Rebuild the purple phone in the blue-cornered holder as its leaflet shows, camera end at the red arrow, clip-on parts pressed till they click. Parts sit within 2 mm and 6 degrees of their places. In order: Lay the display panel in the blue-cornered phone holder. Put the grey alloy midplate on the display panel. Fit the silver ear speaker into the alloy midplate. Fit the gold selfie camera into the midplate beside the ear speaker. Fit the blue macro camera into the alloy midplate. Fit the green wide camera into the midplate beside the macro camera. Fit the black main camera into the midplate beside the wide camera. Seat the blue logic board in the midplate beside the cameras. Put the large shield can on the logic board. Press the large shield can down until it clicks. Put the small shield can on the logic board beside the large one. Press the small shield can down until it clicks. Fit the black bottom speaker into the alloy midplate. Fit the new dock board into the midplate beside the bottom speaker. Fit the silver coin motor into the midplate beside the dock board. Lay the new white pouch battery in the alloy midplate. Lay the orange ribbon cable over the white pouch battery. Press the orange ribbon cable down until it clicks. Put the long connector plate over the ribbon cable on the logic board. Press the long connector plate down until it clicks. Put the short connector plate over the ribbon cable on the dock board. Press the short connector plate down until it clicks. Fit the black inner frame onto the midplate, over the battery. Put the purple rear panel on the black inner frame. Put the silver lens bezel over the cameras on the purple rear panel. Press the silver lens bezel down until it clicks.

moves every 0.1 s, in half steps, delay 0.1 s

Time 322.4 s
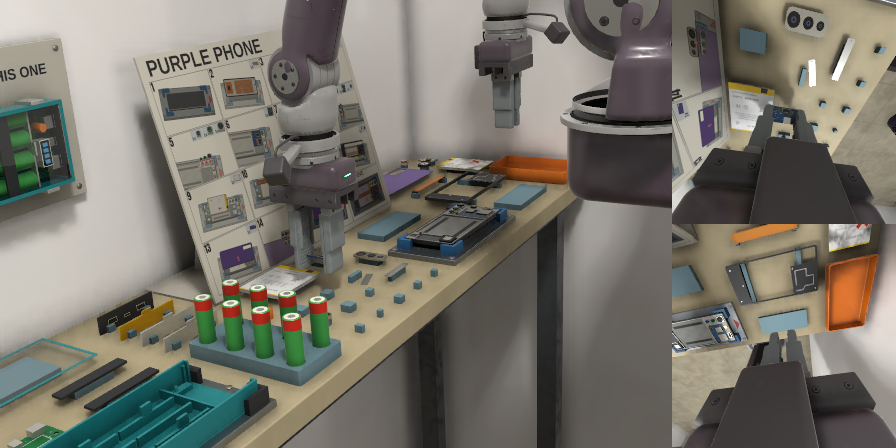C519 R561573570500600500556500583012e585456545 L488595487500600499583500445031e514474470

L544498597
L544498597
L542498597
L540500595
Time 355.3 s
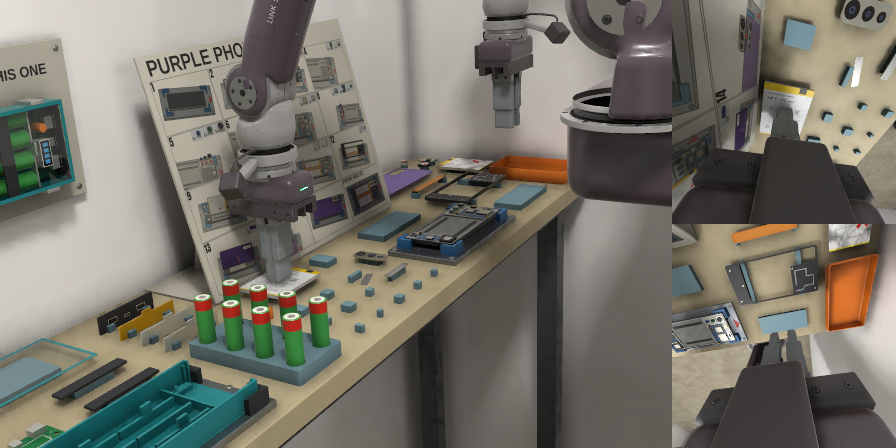C519 R561573570500600500556500583012e585456545 L475599488500600500583500445000e506481469

L502504499
L503504497
L505504497
L508504494
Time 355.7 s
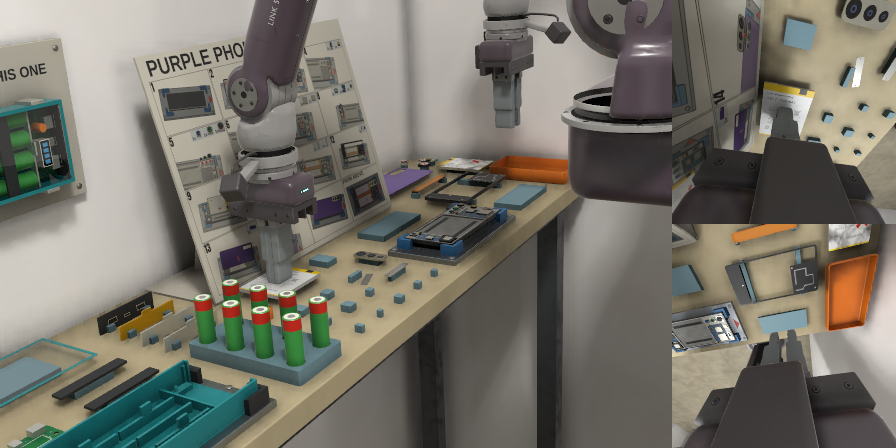C519 R561573570500600500556500583012e585456545 L475600488500600500583500445000e506482469

L510504492
L510504494
L507504496
L505500495
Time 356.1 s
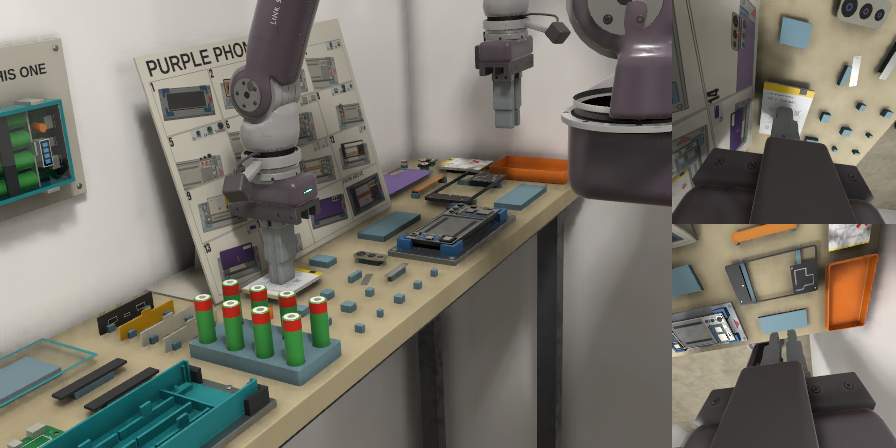C519 R561573570500600500556500583012e585456545 L476600487499600500583501445000e507481469

L505496497
L502490499
L500482498
L500482498
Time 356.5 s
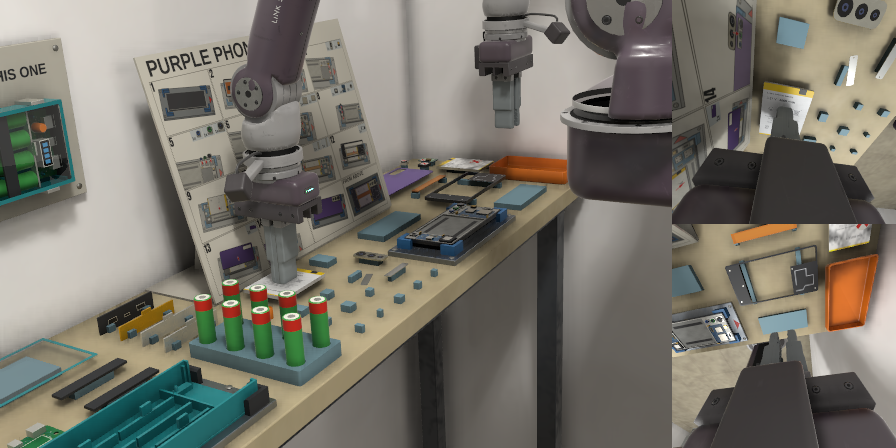C519 R561573570500600500556500583012e585456545 L476599487500600500583500445000e507480469

L502488499500500500540
L502494500500500500540
L500498500500500500540
L500498500500500500534
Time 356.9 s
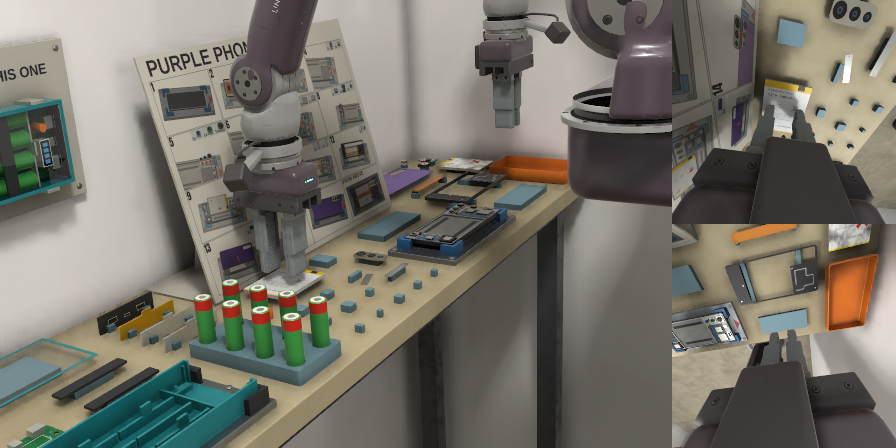C519 R561573570500600500556500583012e586456545 L476597487500600500583500445040e508479468

hold
hold
hold
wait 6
L500506498500500500497
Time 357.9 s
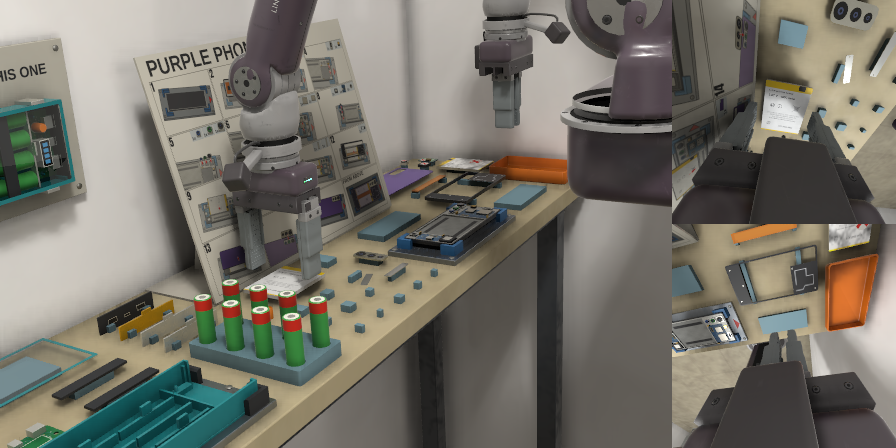C519 R561573570500600500556500583012e585456545 L476596487500600500583500445074e508479468

L502512499
L502512499
L502512499
L500508498
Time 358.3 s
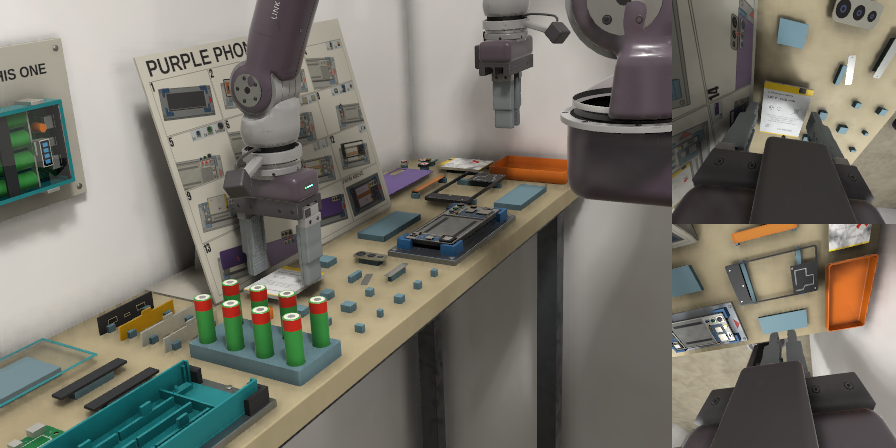C519 R561573570500600500556500583012e585456545 L476598487500600500583500445071e507480469

L500504498
hold
hold
L502498499500500500487
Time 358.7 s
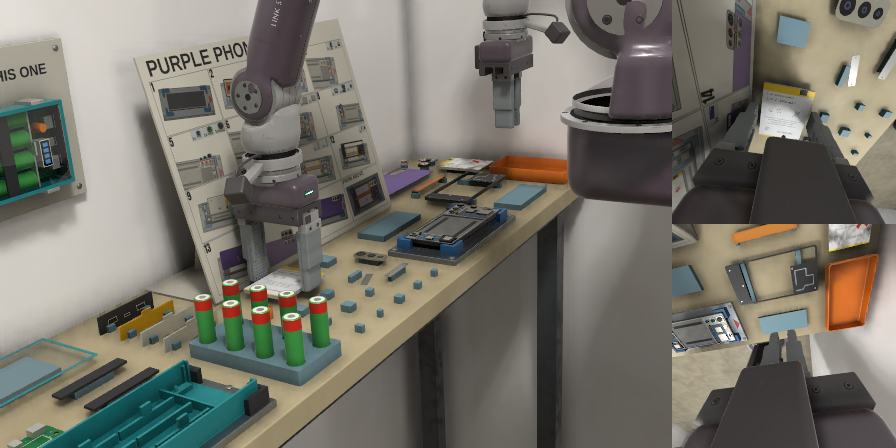C519 R561573570500600500556500583012e586456545 L476600487500600500583500445071e507481469

hold
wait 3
L502498499500500500492
hold
L500498500
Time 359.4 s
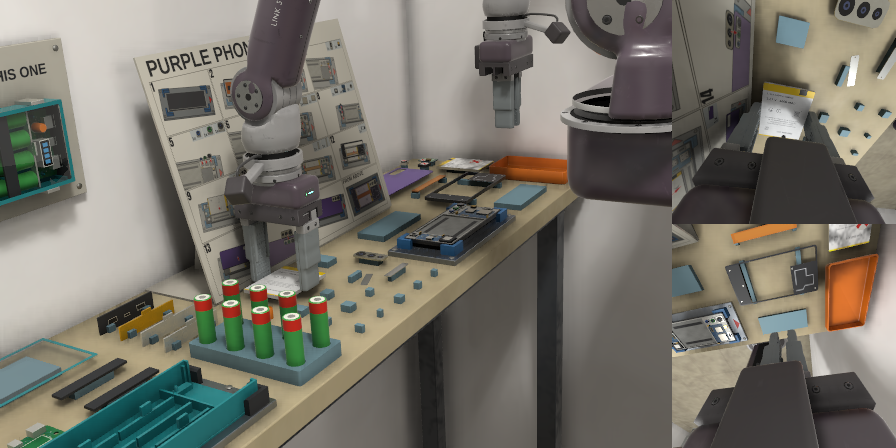C519 R561573570500600500556500583012e586456545 L476600487500600500583500445063e507481469

hold
hold
L502492499
L502482499
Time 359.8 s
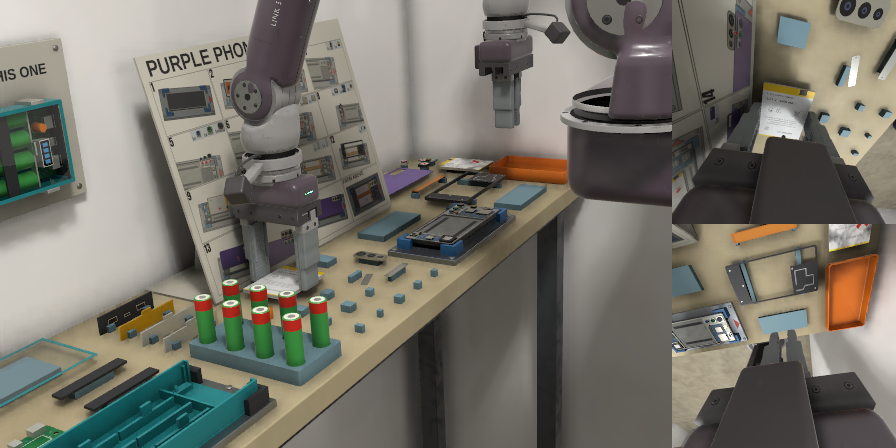C519 R561573570500600500556500583012e586456545 L476600487500600500583500445063e507481469

L504470499
L508466502
L522474512
L539486524
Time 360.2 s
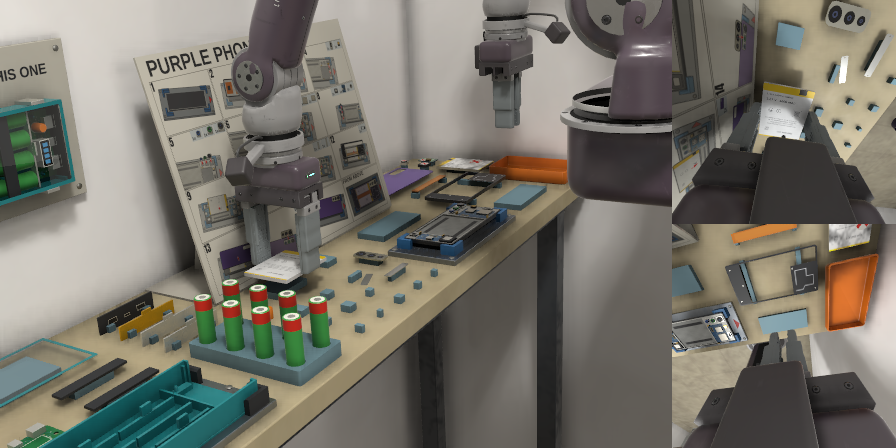C519 R561573570500600500556500583012e586456545 L477594488500600500584500445063e509477468

L561494538
L576496550
L585498554
L589500555
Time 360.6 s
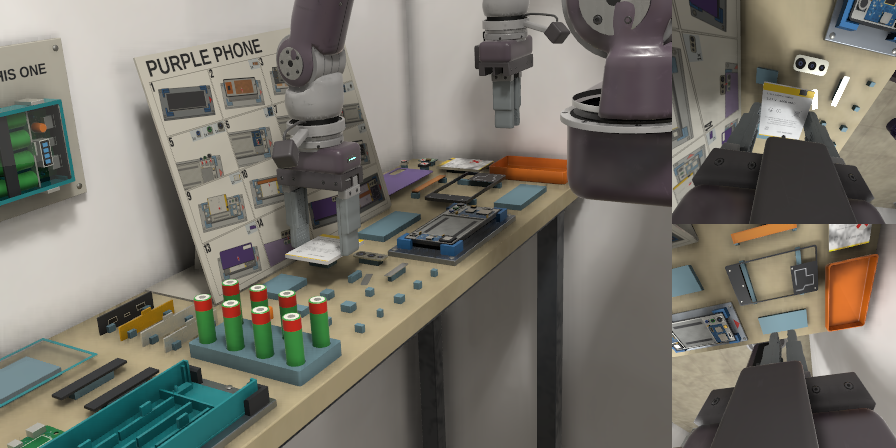C519 R561573570500600500556500583012e585456545 L491593497499600499584500445063e516474474

L587498555
L588498553
L587498555
L587500555
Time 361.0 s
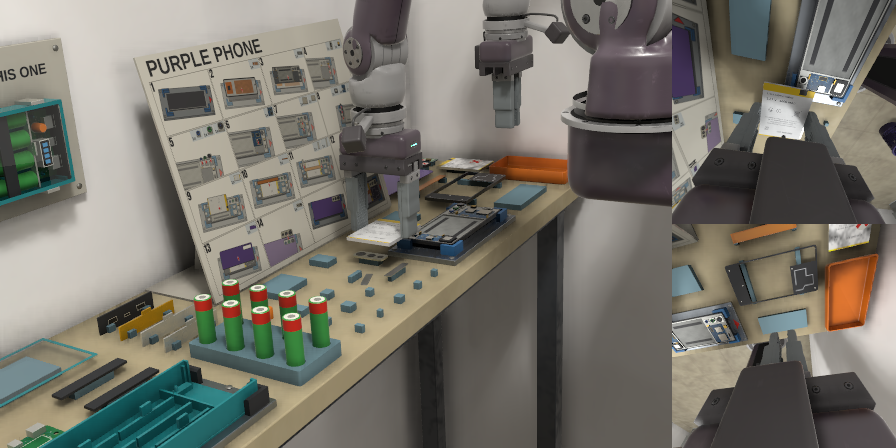C519 R561573570500600500556500583012e585456545 L510593510499600499584500445063e528473483

L582502551
L571504545
L557506537
L541508525
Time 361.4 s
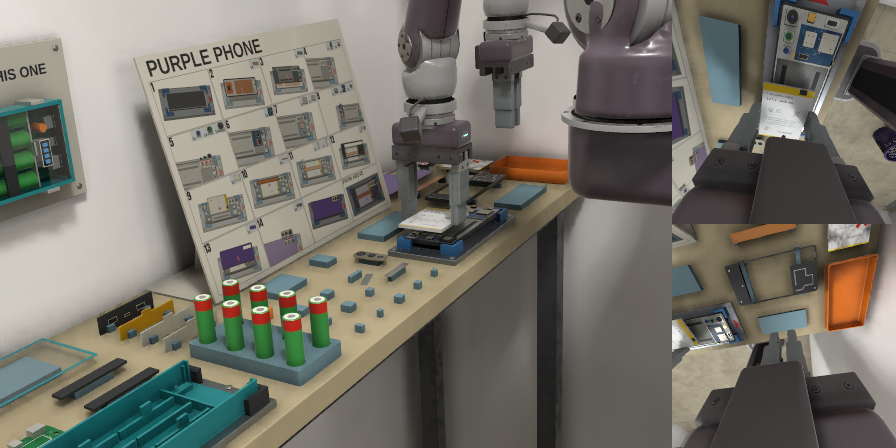C519 R561573571500600500556500583012e585456545 L527594521499600499583500445063e539474490

L523504514
L511500505
L504500499
hold
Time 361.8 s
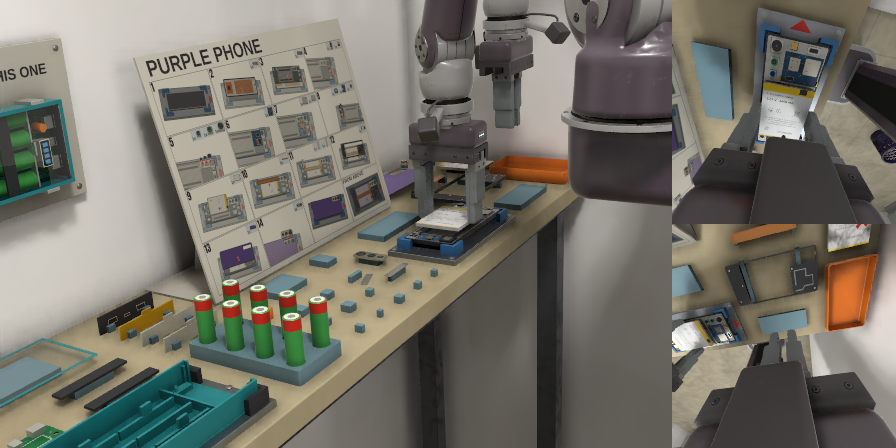C519 R561573571500600500556500583012e585456545 L531595524500600500583500445063e543475493

hold
hold
L500498498
hold
L499498498
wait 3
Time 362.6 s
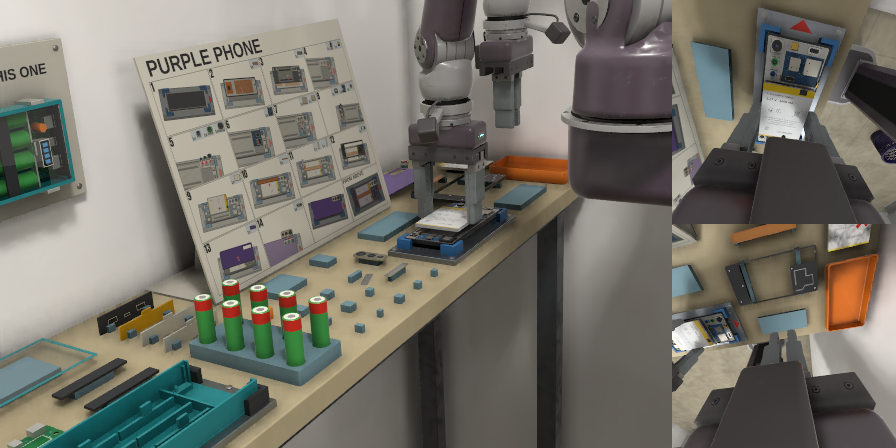C519 R561573571500600500556500583012e585456545 L531595524500600500583500445063e543475493

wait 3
L501500496
L499504496
L499504496
L501504496
L501504496
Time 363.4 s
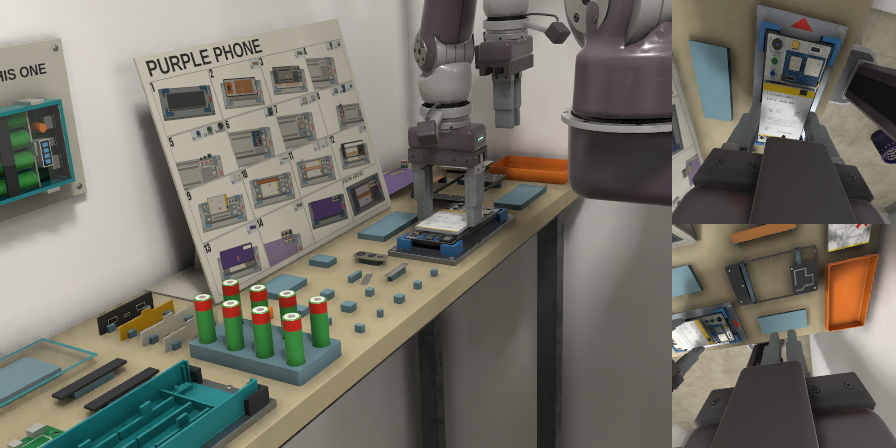C519 R561573571500600500556500583012e585456545 L531596524500600500583500445063e543476493

L500504498
hold
L502500500
hold
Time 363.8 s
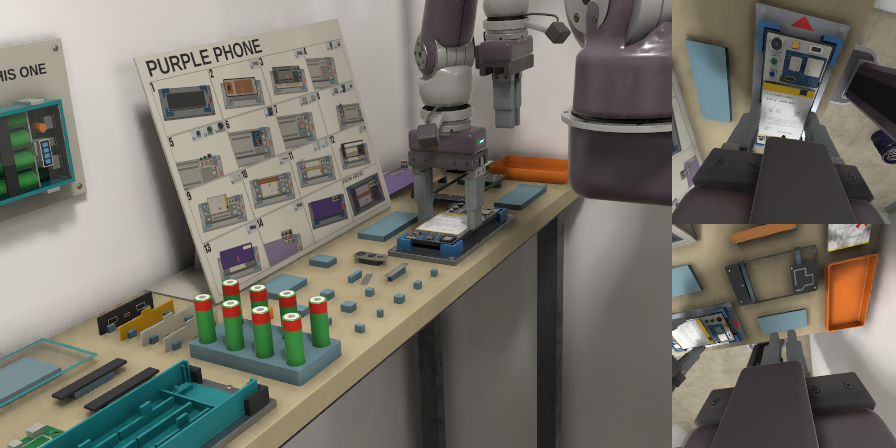C519 R561573570500600500556500583012e585456545 L531597524500600500584500445063e543477494

L504500501
L502500500
L500500498
hold
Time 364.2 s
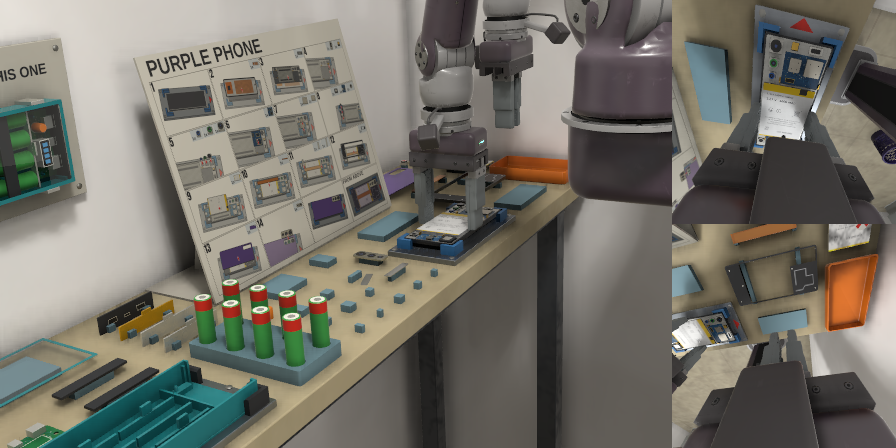C519 R561573570500600500556500583012e585456545 L531598524500600500583500445063e543477494

hold
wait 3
R499498498502508499514 L500498498500500500510
R496498499502516499500 L500496498500500500503
R490498506500526500500 L501490496
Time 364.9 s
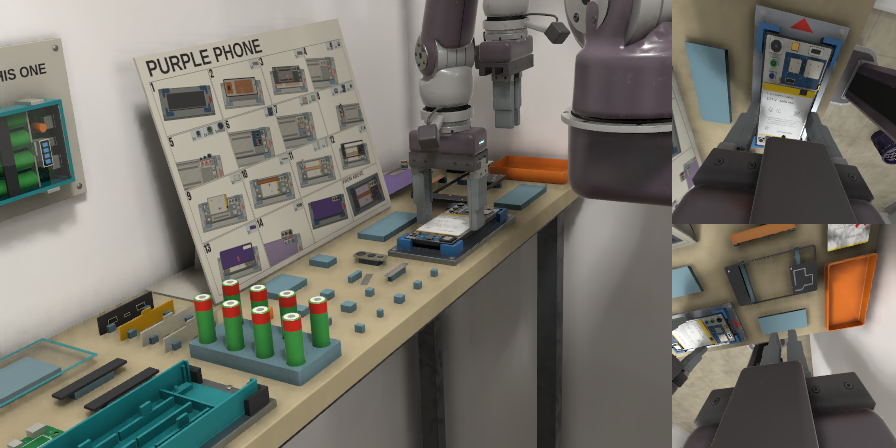C519 R561573571500600500557500582013e585456545 L531598524500600500583500445068e543477494

R483498510500534500500 L501478496
R477498511500538500500 L499456496500498498500
R474498512500538500500 L498438493500492498460
R472498514502538500500 L495436486500480500460
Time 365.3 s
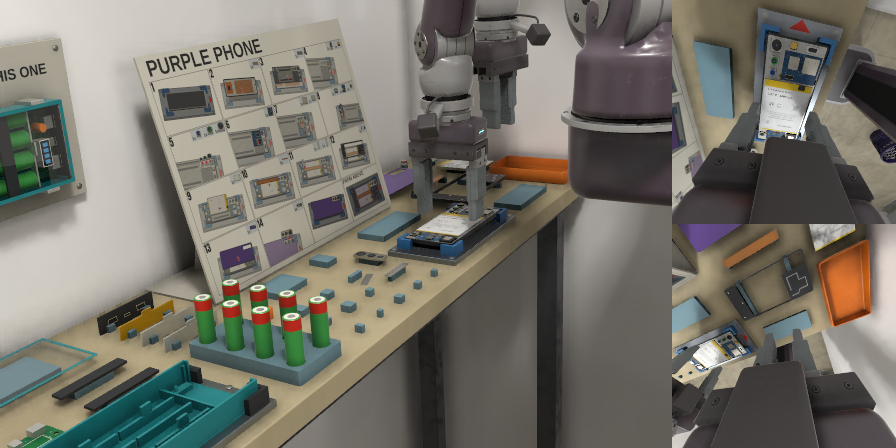C519 R558573573501600500573499568026e583457546 L531594524500600500584500445066e543473492

R472498514502536500500 L489446477500470500476
R473498516500536500500 L483466469500466500500
R473498516500538500500 L478484464498464500500
R473498516502538500500 L475494459498462500500
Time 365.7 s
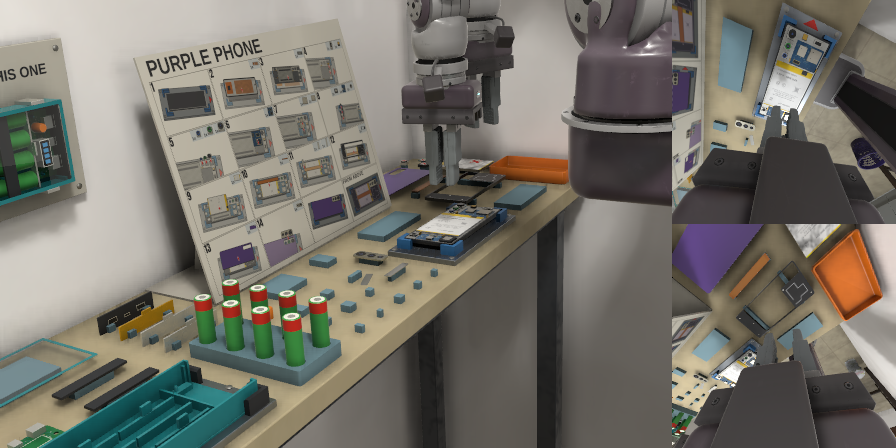C519 R551573577501600500591499541026e580460548 L529581520500600501593500463012e544464484

R471498516501536502500 L475498459500464500500
R472498514501536502500 L477498459500464500500
R474498514502538500500 L478498457498464500500
R474504514500538500500 L476498457500464502500
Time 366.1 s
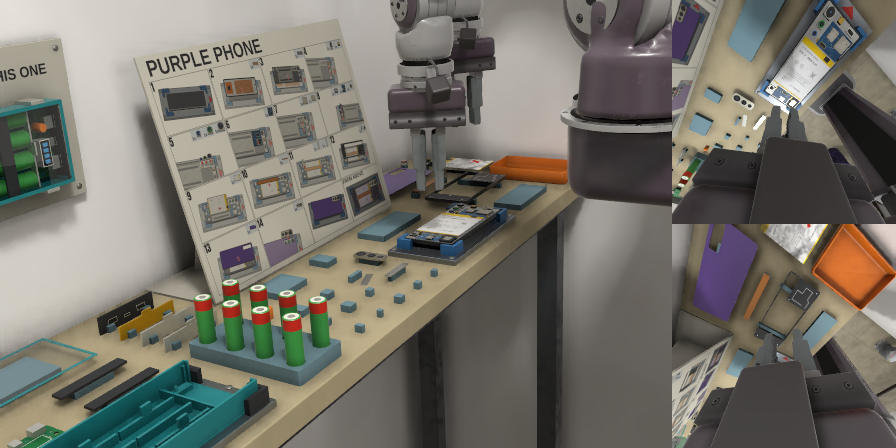C519 R544573581500600500599500513026e577463550 L523580511501600501600500491012e540462479

R474512514500536500500 L475500459500464502500
R473526516502536500500 L477500461500464500500
R471540516502538500500 L477498459498464500500
R474552514501538502500 L475498459498464500500
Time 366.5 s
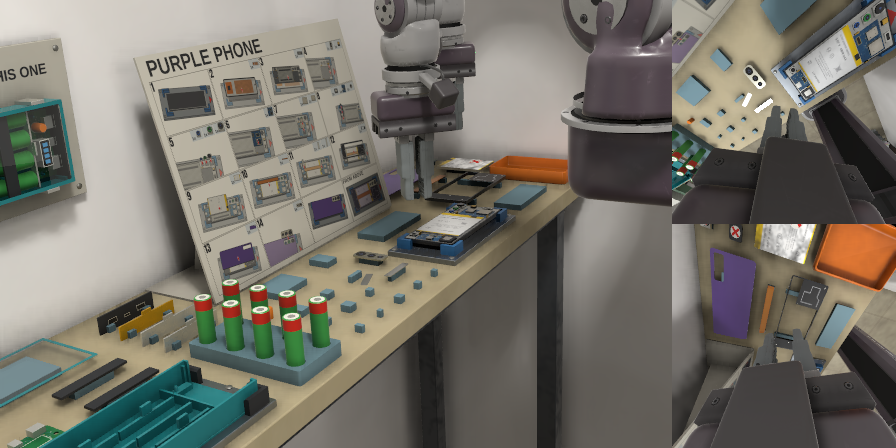C519 R538576584501600500599499484026e572468553 L518580503500600501598500519012e537460475

R476558513501536502500 L475498459500464500500
R481554512502536500500 L477500459500464502500
R485548509502534500500 L477500459500464502500
R493536504501524502500 L477498459500464500500
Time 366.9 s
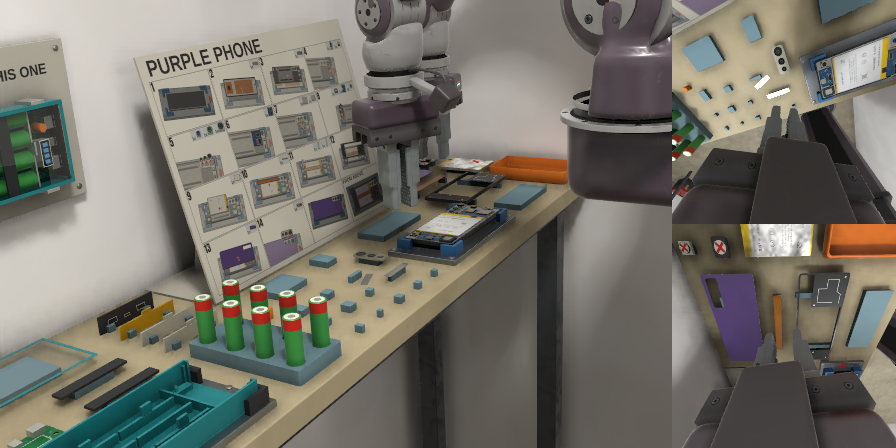C519 R533589588501600499590499456026e566479557 L512580494500600501589500546012e533459470

R498524501501514502500 L477498459498464500500
R500512500 L481498462498464500500
R500504498502502500500 L482498467500466502500
R500500498 L486500474500468502500
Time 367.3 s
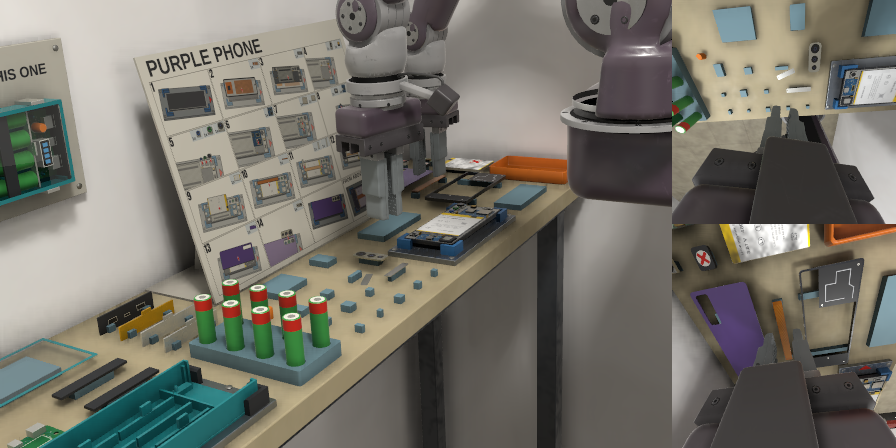C519 R531595589501600500584499445026e564484559 L507580485500600500573499569012e530459465

L490500481500472500500
L495498488500480500500
L498498493498490500500
L501498496498496500500
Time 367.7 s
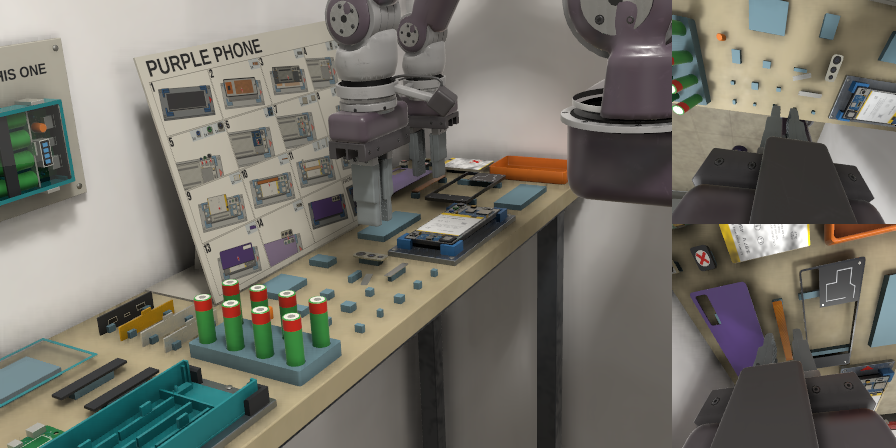C519 R531595589501600500583500445026e564484559 L504580481500600501557499582012e528458463

hold
hold
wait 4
L502500500
hold
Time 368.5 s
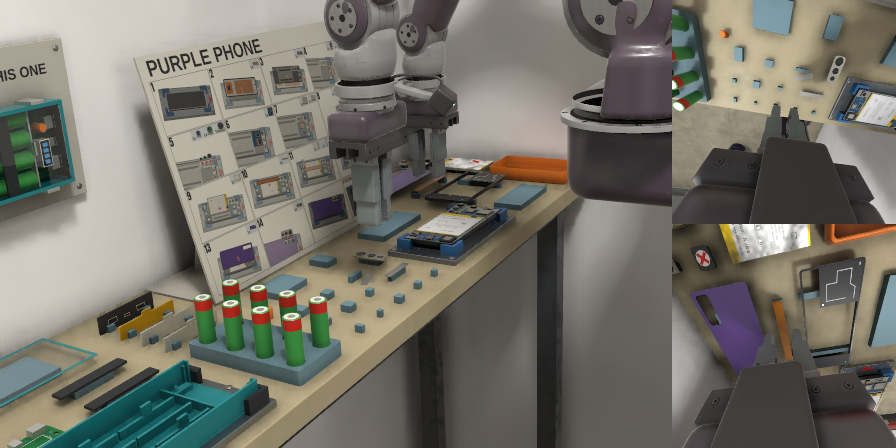C519 R531595589501600500583500445026e564484559 L504580481500600500555500583012e528459463

hold
hold
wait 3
R502504499500500500493
R500510498
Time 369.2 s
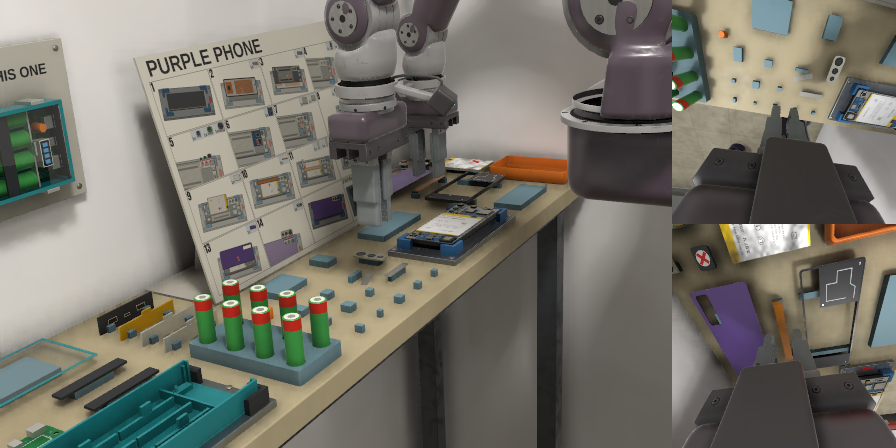C519 R531595589501600500583500445023e564484559 L504580481500600500555500583012e528459463

R500514498
R500512498
R502508499
R503504497
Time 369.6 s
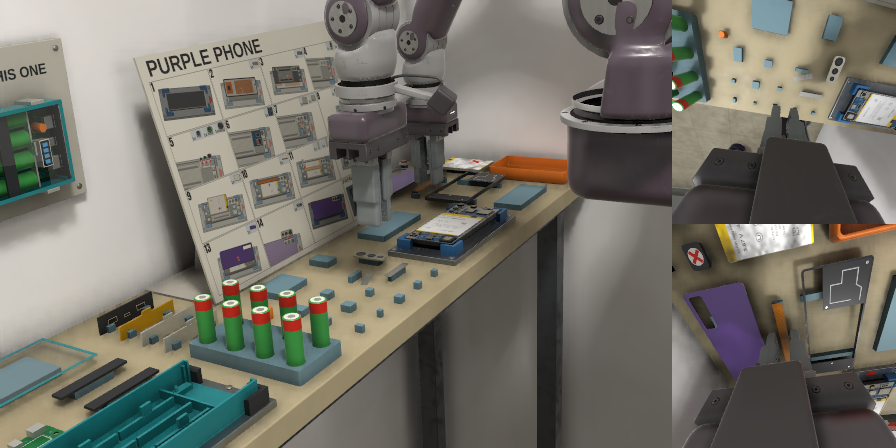C519 R531598589501600500583500445019e563486560 L504580481500600500555500583012e528459463

hold
R500500498
R500498500500500500489
L500498498
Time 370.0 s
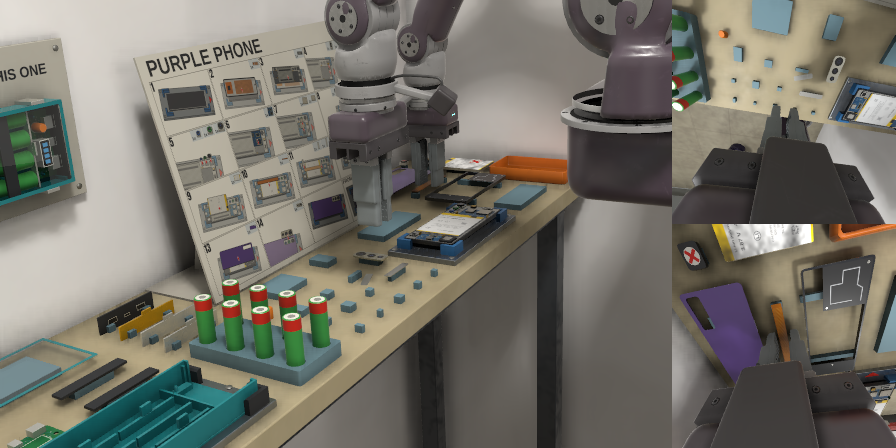C519 R531599588501600500583499445018e563487560 L504580481500600500555500583012e528459463

R502498499
hold
R500498498500500500496
R500498498
hold
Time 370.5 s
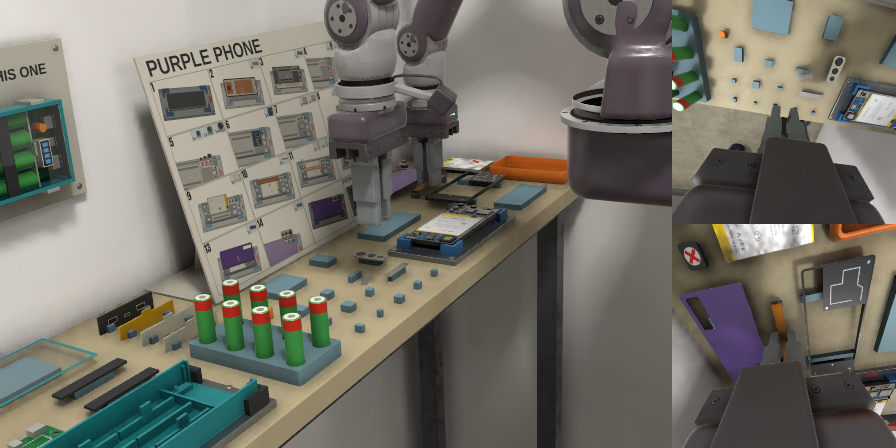C519 R531599588501600500583499445011e563487560 L504580481500600500555500583012e528459463

hold
R502490499
R502480499
R501472496
R502468492
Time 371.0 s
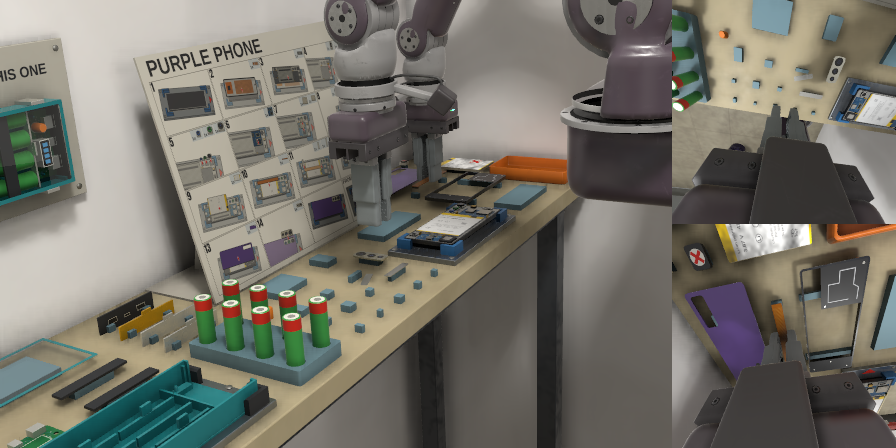C519 R531596588501600500583500445011e564485559 L504580481500600500555500583012e528459463

R502476476
R501486455
R501494430
R501496412
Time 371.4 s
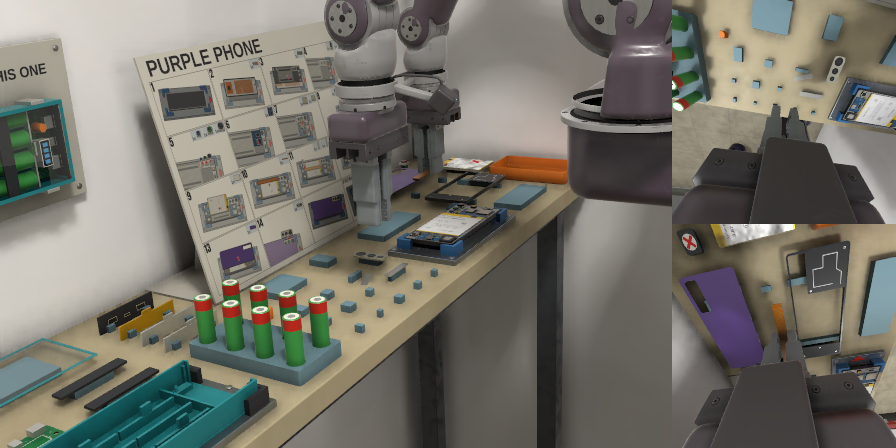C519 R531592581501600500583500445011e564480555 L504580481500600500555500583012e528459463

R501498403
R502498400
R502498400
R502498400
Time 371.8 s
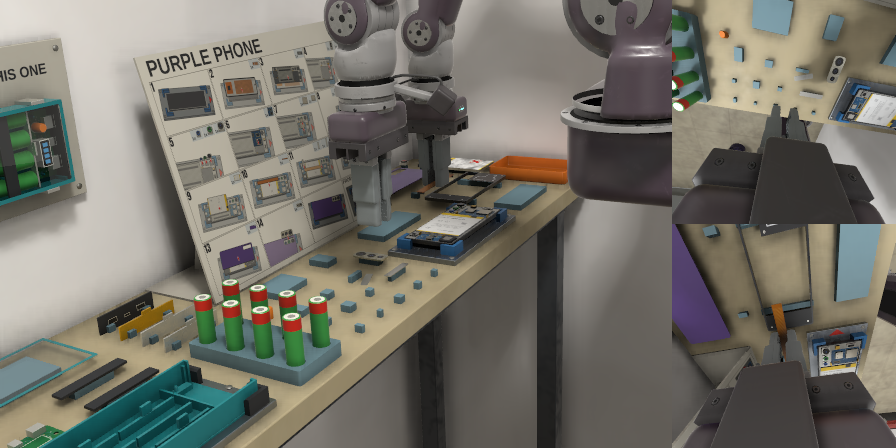C519 R531592560501600501583500445011e562475544 L504580481500600500555500583012e528459463

R502498400
R502500400
R502502408
R504506417
